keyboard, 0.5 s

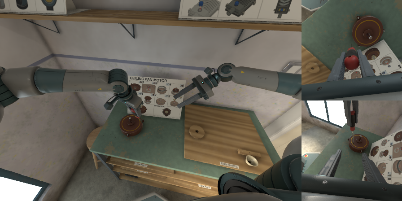R 148 442 441, -78 62 -10, -13 0 99, 60. L -79 491 399, 15 96 22, -82 0 57, 33. Base. Camera 1592, 0 70 71, 100 0 0

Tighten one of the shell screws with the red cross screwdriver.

L> a46 f20 s13 k7 q18 j2 x10
